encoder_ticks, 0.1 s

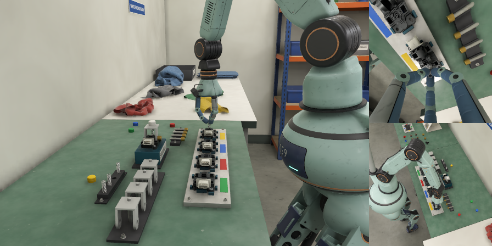R joints 52 30 124 16 23 8, 221 -314 63, -1 2 -100, 26 -96 -2, 4, tips 0 -11 146, 8 5 146, -9 5 146. Torso joints 278. Base. Camera 471 773 364, -14 -95 -27, -99 15 -2
2637,2395,3461,2229,2306,2144,4,0,-11,146,8,5,146,-9,5,146,278,0,0,2048

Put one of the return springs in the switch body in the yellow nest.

2637,2399,3460,2232,2302,2141,0,0,0,141,-4,-3,139,4,-3,139,278,0,0,2048
